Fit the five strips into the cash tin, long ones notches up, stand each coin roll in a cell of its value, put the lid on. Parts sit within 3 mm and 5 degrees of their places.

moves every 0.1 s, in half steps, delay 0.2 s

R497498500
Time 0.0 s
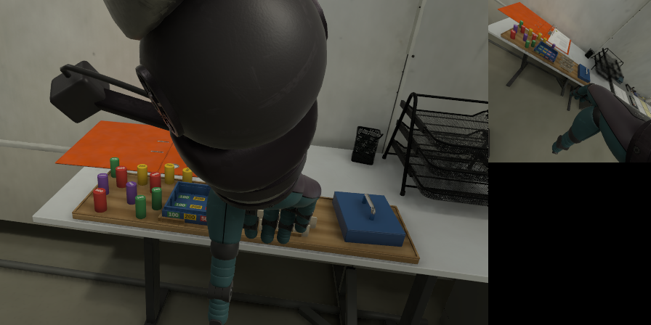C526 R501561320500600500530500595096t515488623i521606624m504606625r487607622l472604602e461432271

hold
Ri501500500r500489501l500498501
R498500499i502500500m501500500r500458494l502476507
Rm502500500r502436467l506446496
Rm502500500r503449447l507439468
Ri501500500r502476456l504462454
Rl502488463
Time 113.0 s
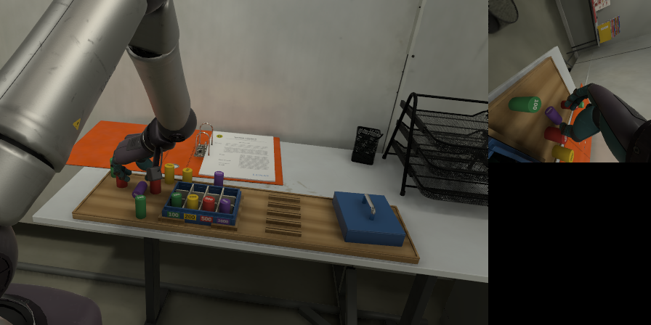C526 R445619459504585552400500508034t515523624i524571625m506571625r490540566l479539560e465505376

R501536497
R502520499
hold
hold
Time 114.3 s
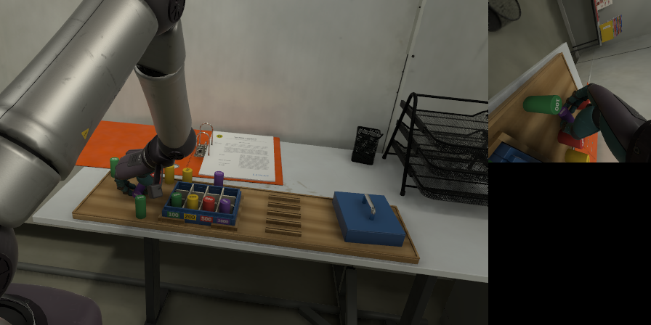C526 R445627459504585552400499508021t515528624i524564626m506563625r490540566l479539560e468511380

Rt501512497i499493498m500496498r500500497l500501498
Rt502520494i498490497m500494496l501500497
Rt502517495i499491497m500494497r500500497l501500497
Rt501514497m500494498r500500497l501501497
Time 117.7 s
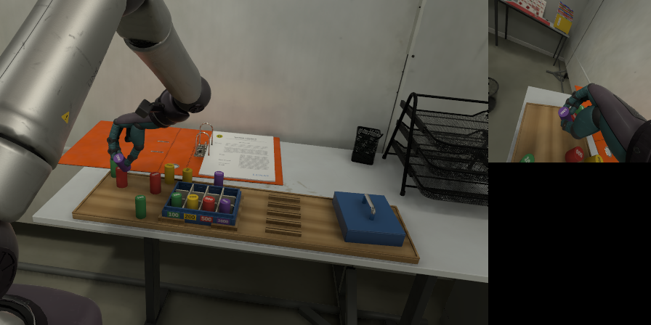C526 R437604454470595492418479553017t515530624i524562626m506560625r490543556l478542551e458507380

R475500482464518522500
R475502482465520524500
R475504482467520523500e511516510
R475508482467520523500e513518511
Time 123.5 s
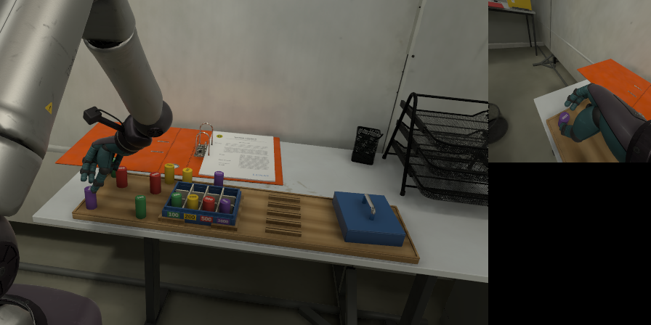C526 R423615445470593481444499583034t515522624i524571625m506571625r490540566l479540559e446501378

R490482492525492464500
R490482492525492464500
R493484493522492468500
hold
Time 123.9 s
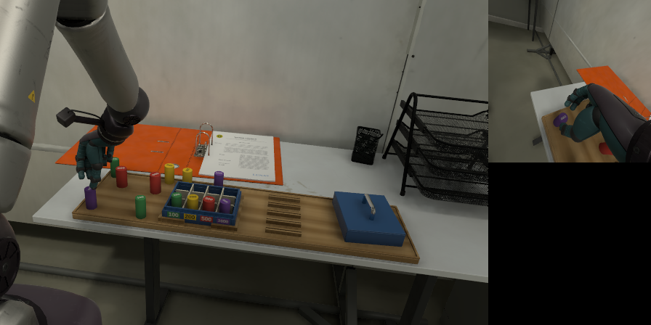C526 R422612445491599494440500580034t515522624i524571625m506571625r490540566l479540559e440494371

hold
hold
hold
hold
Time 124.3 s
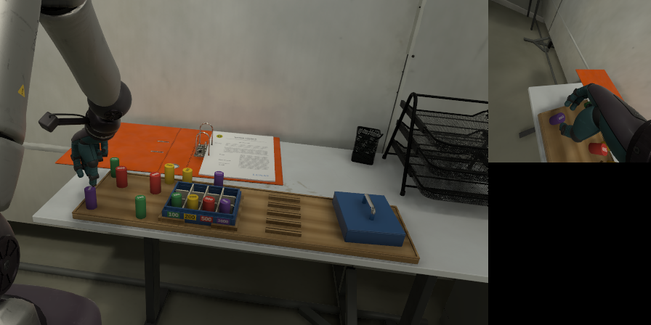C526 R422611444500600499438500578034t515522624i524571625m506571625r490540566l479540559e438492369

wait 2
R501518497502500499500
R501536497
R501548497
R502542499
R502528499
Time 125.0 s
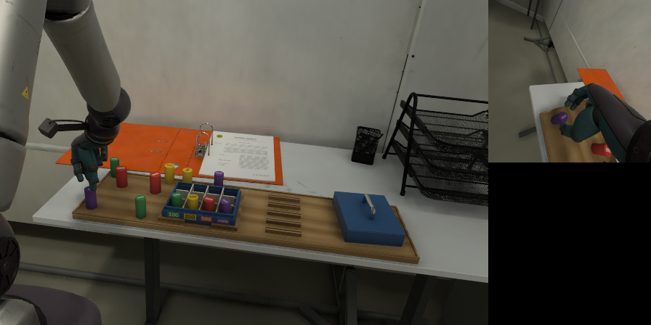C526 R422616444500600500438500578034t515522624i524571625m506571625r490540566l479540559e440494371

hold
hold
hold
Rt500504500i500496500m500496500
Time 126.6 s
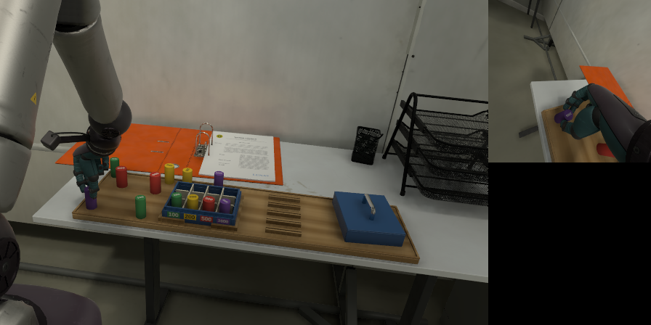C526 R422620444500600500438500578020t515528624i524562625m506563625r490540566l479540559e441497374

R501468497r500500497
R504436500r500500497l501501498e485468464
R524412501r500500497l500500498
R552406501t500508498i499495499m500496498r500500497l500500498
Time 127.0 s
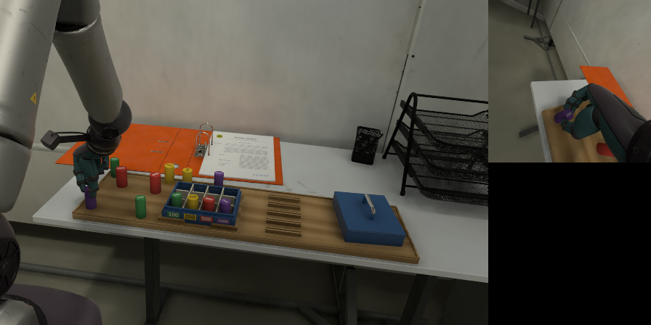C526 R422619444500600500438500578018t515530624i524563625m506563625r490540563l479540556e441496373

R587430501t500510498m500495498l500500498
R614460503t501511497i499494498r500501497l500501498
R631486504500500500500l500501498
R635496506t501511497
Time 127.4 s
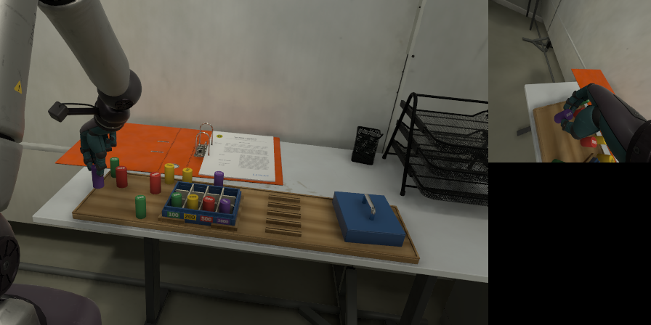C526 R431604445500600500438500578018t515530624i523562625m507562625r491540559l479540553e441489365

R634498505r499501499l500501499e557518517
R634498505
R636498504
R635498502r500501499
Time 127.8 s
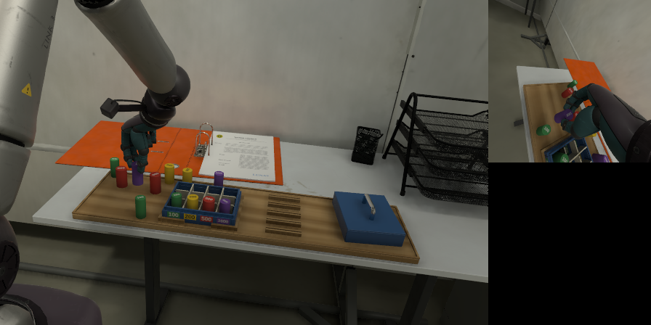C526 R454603446500600500438500578017t515530624i523562625m507562625r490542557l478541552e450492367

R633498503
R631498504503500501500
R622498505e562538516
R610500503e559538516
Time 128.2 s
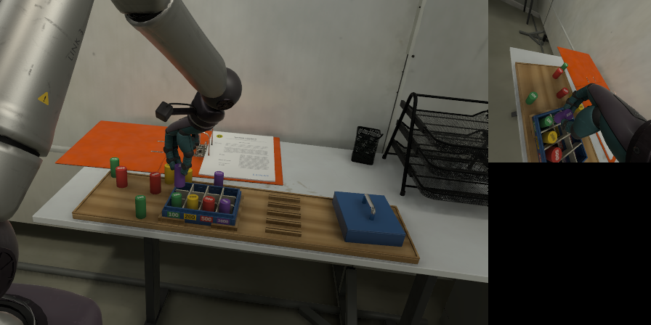C526 R477603447500600500438500578017t515530624i523562625m507562625r490542556l478542551e459497371

R588506502e551536514
R568510500
R539510499
hold
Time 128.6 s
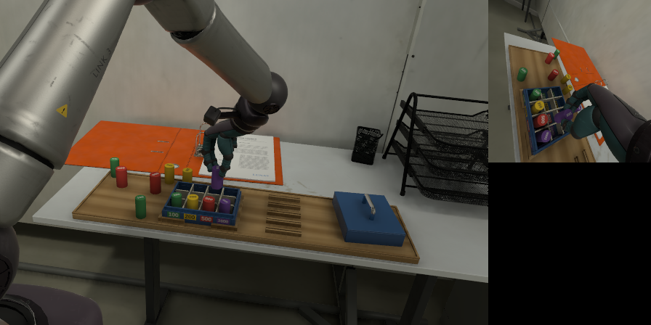C526 R495604448500600501438499578017t515530624i523562625m507562625r490542556l478542551e469503373

hold
hold
hold
hold
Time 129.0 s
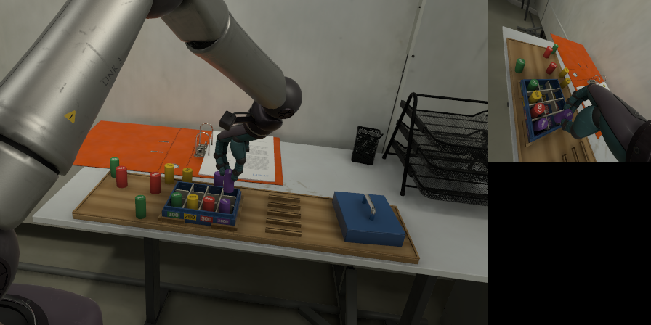C526 R499605448500600502438499578017t515530624i523562625m507562625r490542556l478542551e470505374

hold
R499520498
R499542498501500497500
R499558498
R499560498
R499550498
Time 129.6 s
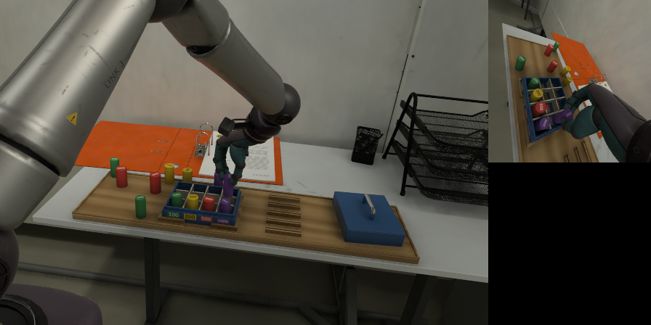C526 R499611448501600502438499578017t515530624i523562625m507562625r490542556l478542551e471507376

R500540496
R501522497
hold
R499500498
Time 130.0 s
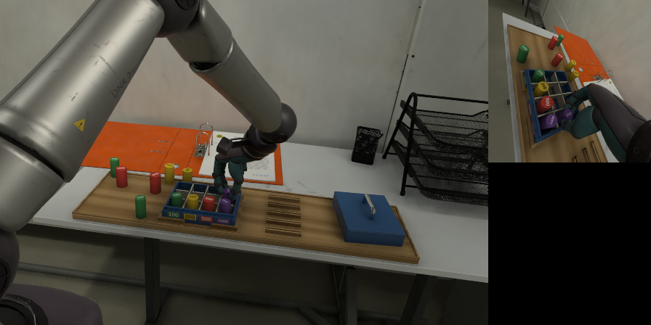C526 R499619448501600502438499578017t515530624i523562625m507562625r490542556l478542551e473511378

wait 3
Rt500508498i500496499m499496498
Rt500503500i500499500m500499500
Rt500499500i500501500m500501500
Rt500497500i500503500m501503500
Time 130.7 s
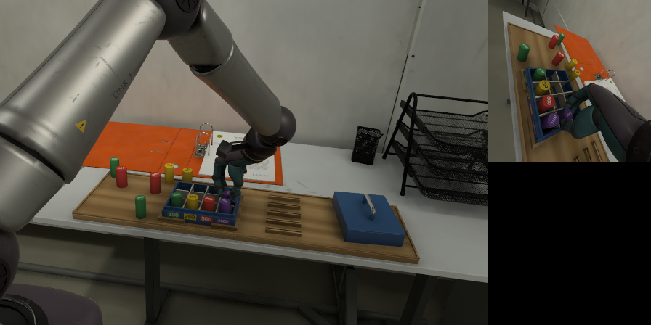C526 R499619448501600502438499578018t515530624i524562625m506562625r490542556l478542551e473511378

Rt500495500i500505500m500505500
Rt500493500i500507500m500508500r500500503l501498502
Rt500496500m500506500r500499504l501498503
Rr500498507l501498506
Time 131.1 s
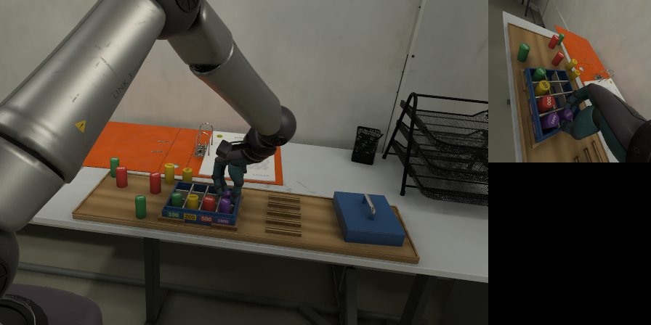C526 R499619448501600502438499578024t515527624i524565625m507565625r490542556l478542551e473511378

R500494500r500500504l500499505
R499468503r500500504
R496442512r500500502l500500502
R487440548498500501500r500500502l500500502
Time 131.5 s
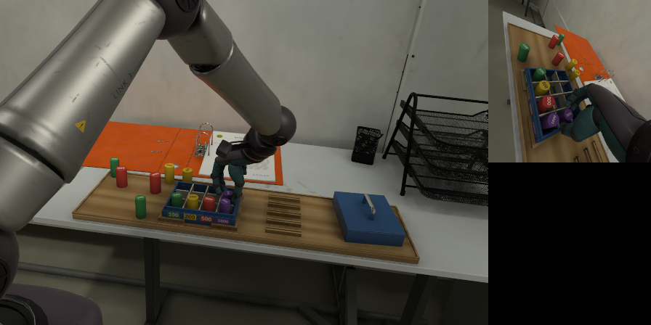C526 R499618448501600502438499578034t515523624i524571625m507571625r490541563l479539557e472511378

R477456585r500500502e483526527
R471480607r500499501
R470494605498500501500r500499501
R476504587
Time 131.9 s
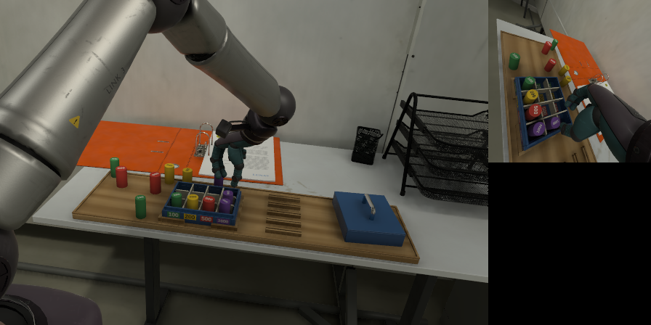C526 R497610457501600501438500578034t515523624i524571625m507571625r490541565l478539559e469513381

R481512565
R490512537
R493506516
hold
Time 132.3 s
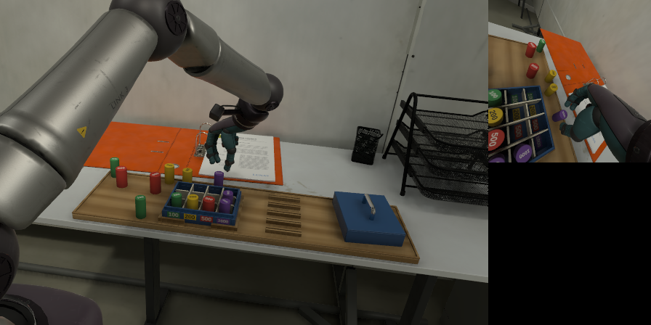C526 R493611472500600500438500578034t515523624i524571625m507571625r490540566l478539560e468522387

hold
hold
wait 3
R502518499
R503536498
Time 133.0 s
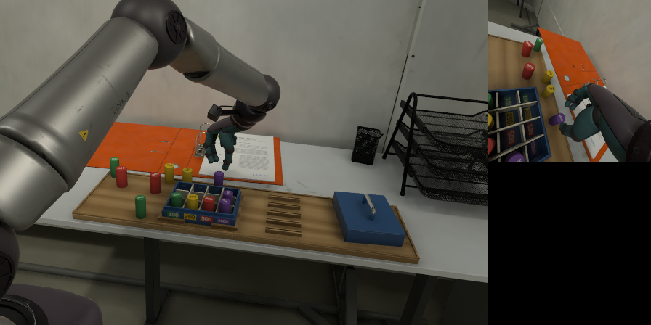C526 R492611473500600500438500578034t515523624i524571625m507571625r490540566l478539560e468523387

R502548496
R501542497
R499526498
R499512498
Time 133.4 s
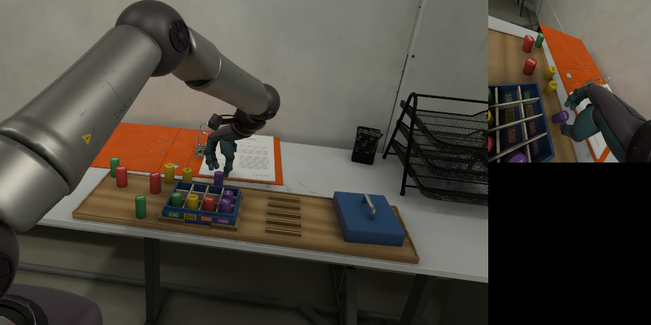C526 R493618473500600500438500578034t515523624i524571625m507571625r490540566l478539560e469526389

hold
hold
hold
Rt500504500i500496500m500495500
hold
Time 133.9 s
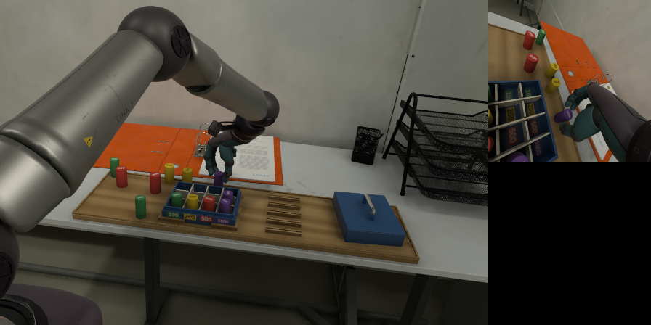C526 R493620473500600500438500578034t515523624i524571625m507571625r490540566l478539560e469527389

Rt500504500i500496500
Rt500504500i500496500m500495500
Ri500496500
Rt500503500i500496500m500495500
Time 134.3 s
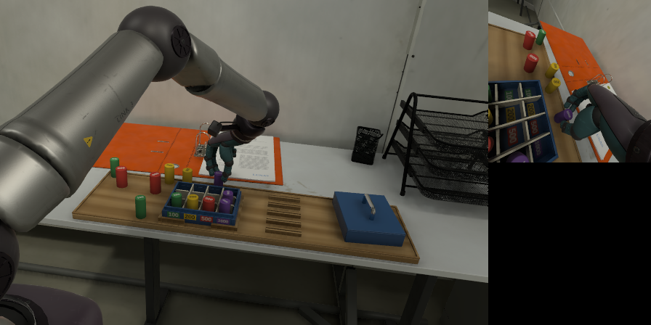C526 R493620473500600500438500578024t515527624i524566625m507566625r490540566l478539560e469527389

Rt500504500i500496500m500495500
Rt501500500i499500500m499500500
Rt501505499i499498499m499498499r500500499l500500499
Rt501510497i499496499m499496498r500500497l501500497
R499494498t501513496i500494498m500494497
R499470498m500495498r500500497
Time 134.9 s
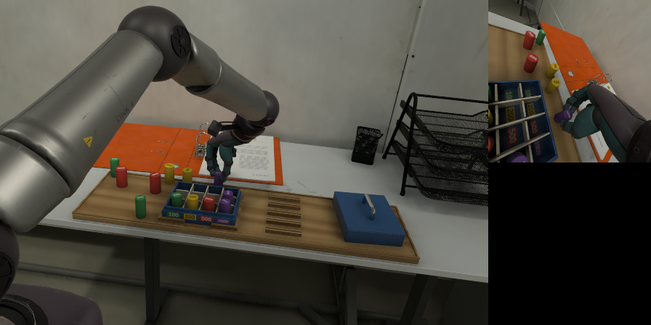C526 R493620473500600500438500578018t515530624i523563625m506562625r490540565l478539558e469527389

R500440496i499493498m500494498r500500497l501501498e499468487
R506412480l501500498
R515404460t500511497r500500497l500500498
R528428438501500502500r500500497l500500498
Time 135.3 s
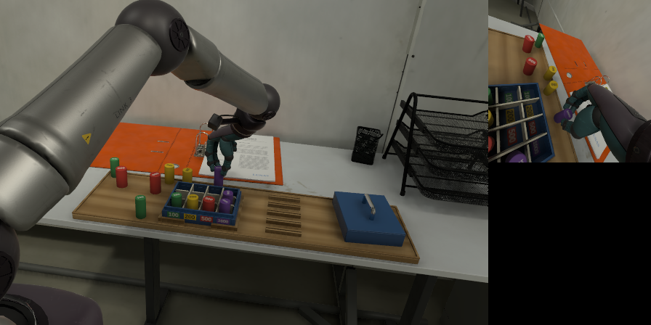C526 R493612473500600500438500578017t515531624i524563625m506562625r490540561l479540555e469522387

R534460425
R533492428501500502500r500501498l500501498
R526506442
R513508464
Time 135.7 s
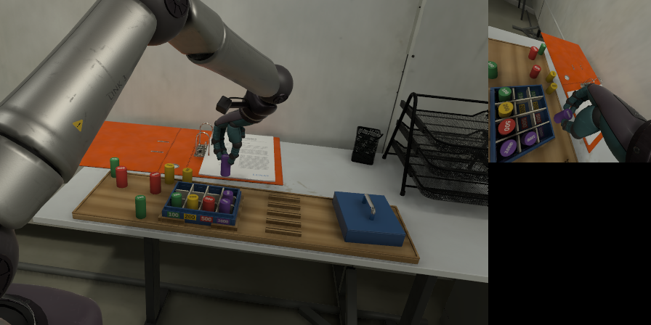C526 R498603463500600501438499578017t515530624i524563625m506562625r491540559l479540553e469514382

Rr499501498l500501499
hold
hold
Rr500502499l500501499
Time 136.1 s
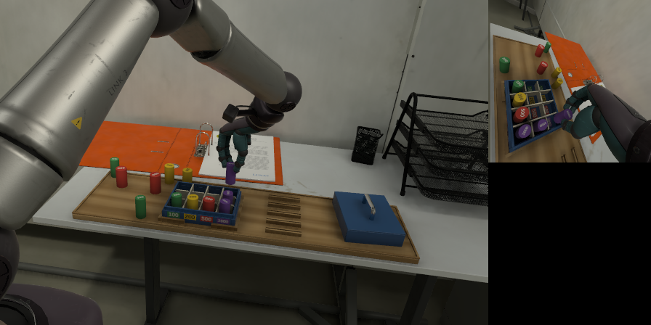C526 R500605457499600501438499578017t515530624i524563625m506562625r490541557l478541552e470511379

R499498498
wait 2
R501520497502500499500
R501542497503500501500
R501560497
R501560497
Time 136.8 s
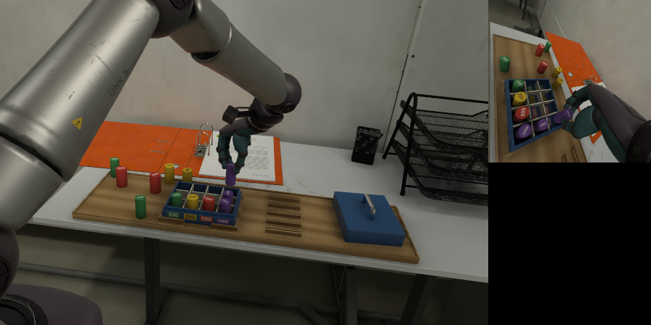C526 R500608457500600502438498578017t515530624i524563625m506562625r490543556l478542551e471512379

R499550498e517526508
R499538498
R499522498
R499510498
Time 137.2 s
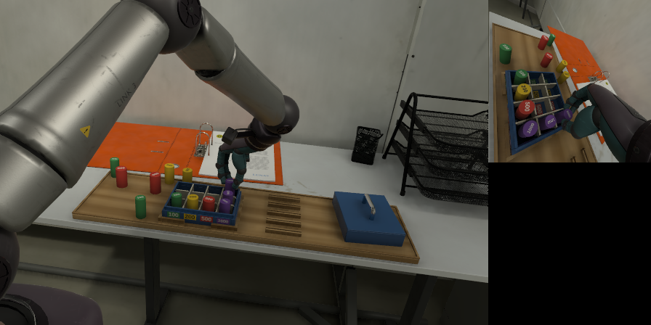C526 R500617457499600502438498578017t515530624i524563625m506562625r490543556l478542551e474517381

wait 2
R499500498t500506499i500497499m500497499
Rt501500500i500500501m500499500
Rt500498500i500502500m500502500
Rt500496500i500504500m500505500
Rt500492500i500509499m500511500r500499502l500499501
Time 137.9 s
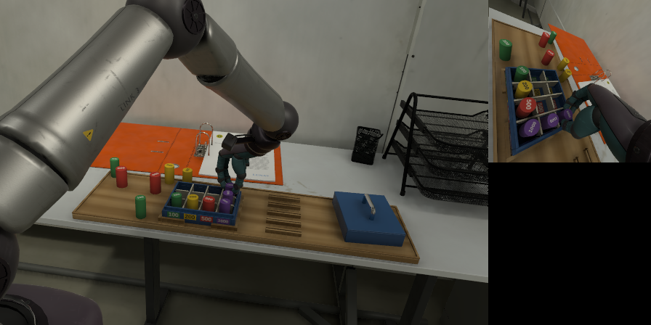C526 R500619457499600502438498578020t515529624i524563626m506562625r490543556l478542551e474518382

Rt500492500m500510500r500496504l501497503
Rt500495500m500506500r500499505l500498504
Rt500499500r500499503l501498506
R497482499r500501505
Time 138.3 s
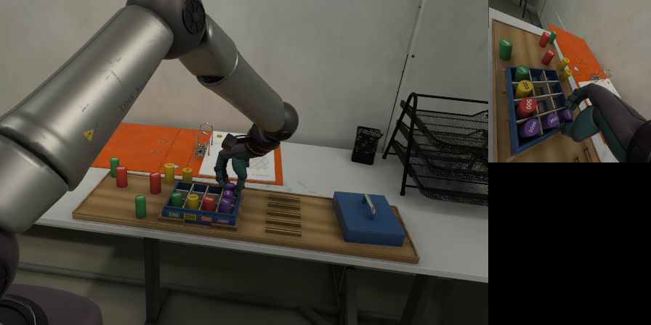C526 R500619457499600502438498578037t515521624i524572625m506573625r490540559l478540553e474518382

R494454499l501500504
R472438503l500500502
R434446510r500500502l500500502
R398464518499500498500l500500501
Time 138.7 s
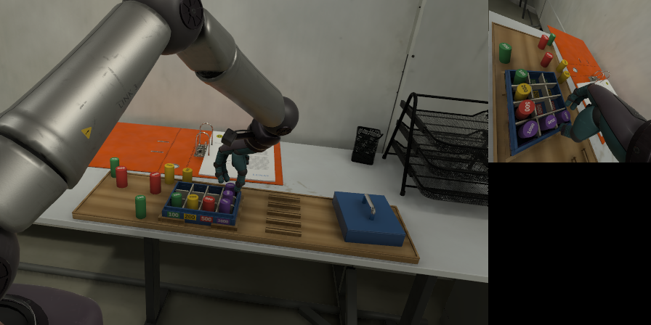C526 R499614457499600502438498578037t515521624i524572625m506573625r490541564l479539559e472514380

R378482523
R372492525497500499500r500499501e436472502
R371498523e440478502
R375500522e443484502
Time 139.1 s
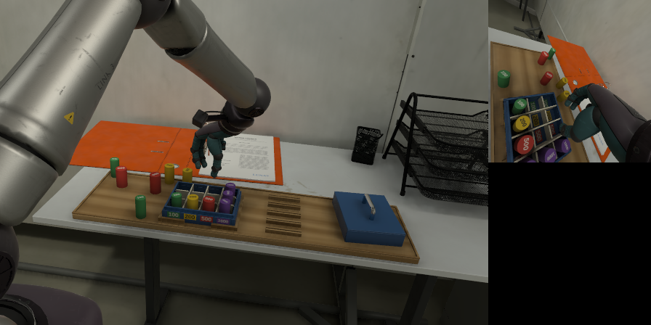C526 R480609461500600502438499578037t515521624i524572625m506573625r490541565l478539560e461508380

R385500519e444488504
R403502517499500498500e452494506
R423510512
R449512508
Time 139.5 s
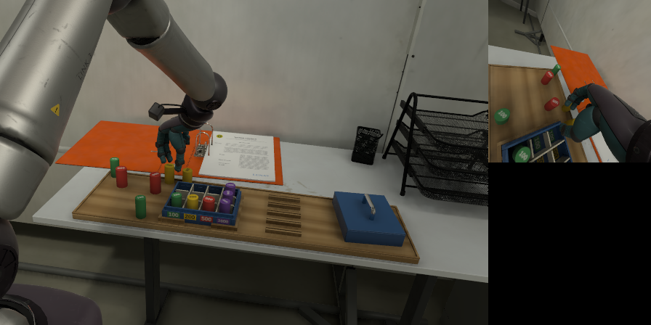C526 R460609465500600501438499578037t515521624i524572625m506573625r490540566l479539560e452505381

R473510502
hold
R499500498
hold
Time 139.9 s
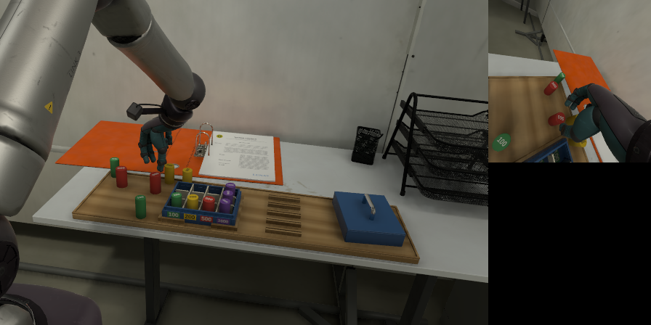C526 R454611466500600500438500578037t515521624i524572625m506573625r490540566l479539560e449506382

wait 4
R503518498
R503536498
R502548496
R501542497
R501528497
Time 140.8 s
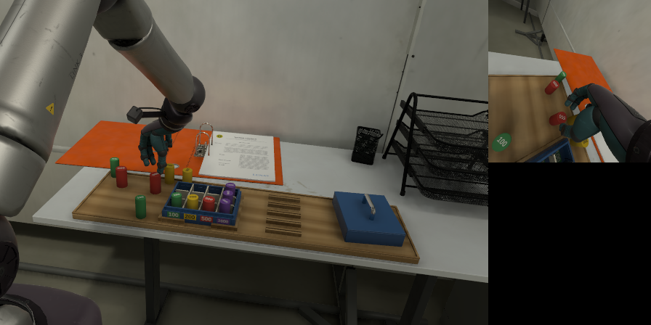C526 R454615466500600500438500578037t515521624i524572625m506573625r490540566l479539560e450508383

hold
hold
hold
Rt500505500i500496500m500495500
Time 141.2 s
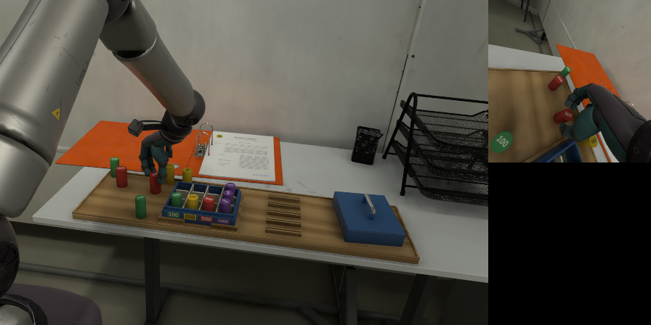C526 R454620466500600500438500578037t515521624i524572625m506573625r490540566l479539560e451510385

hold
Rm500495500
Rt500504500i500496500m500495500
Rm500495500
Rt500504500i500496500m500495500
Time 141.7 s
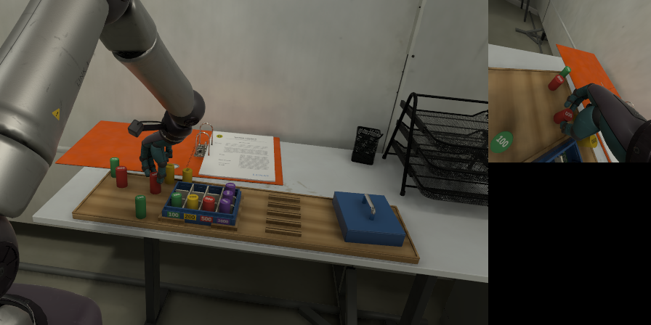C526 R454620466500600500438500578027t515526624i524569625m506568625r490540566l479539560e451510385

Rt500499500i500496500m500497500
Rm500500499
Rt500502499i500501500m500498499
Rt501508499i499500500m500497499r500500499l500500499
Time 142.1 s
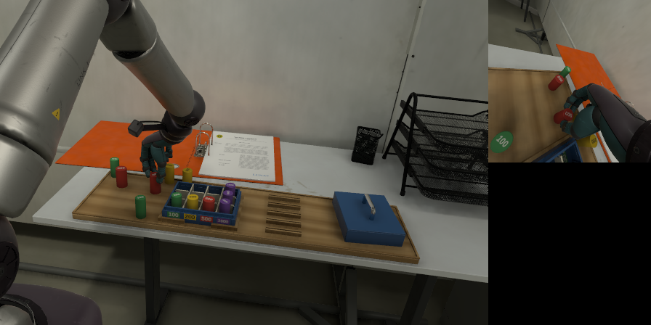C526 R454620466500600500438500578023t515526625i524564625m506564626r490540566l479539560e450510385

Rt501513497i499498499m500494498r500500497l501500497
Ri499495499m500494498
R499494498m500493498r500500497l501501497
R499470498r500500497l501500497
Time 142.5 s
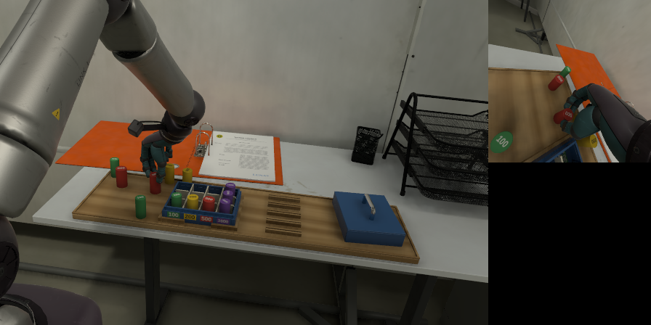C526 R454620466500600500438500578021t515529624i524565625m506564625r490540564l479539558e451510385

R503440498t500511497
R520414490m500493497r500500497l500500498
R541408479t500512497i499494498r500500497l500500498e506454461
R571430463501500502500t501512497l500500498
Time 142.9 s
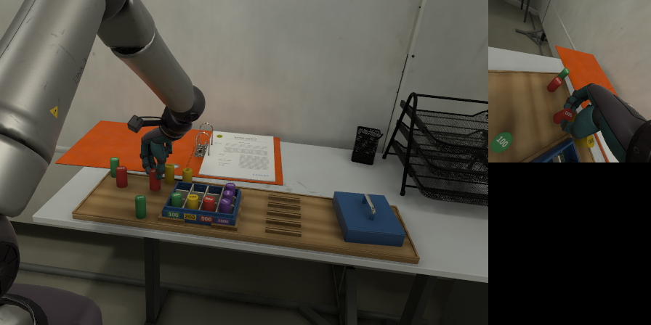C526 R454614466500600500438500578020t515529624i524565625m506563626r490540561l479539555e449506382

R596460453r500501498l500501498
R609484448
R612494445
R604498448r499501499l500501499
